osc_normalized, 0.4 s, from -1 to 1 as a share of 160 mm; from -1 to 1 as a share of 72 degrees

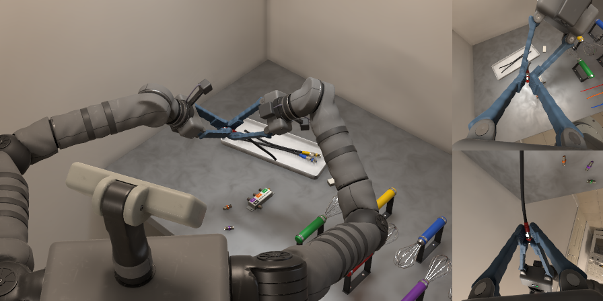R 644 -182 259, 24 79 -57, -88 -7 -47, 10. L 631 -156 279, 41 -61 -68, -91 -31 -27, 8. Camera -781 -170 1515, 73 0 -68, -3 -100 -4

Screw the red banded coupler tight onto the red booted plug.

[0.000, 0.000, 0.000, 0.000, 0.000, 0.000, 1.00, -0.001, 0.002, 0.001, 0.000, 0.000, 0.000, 0.65]
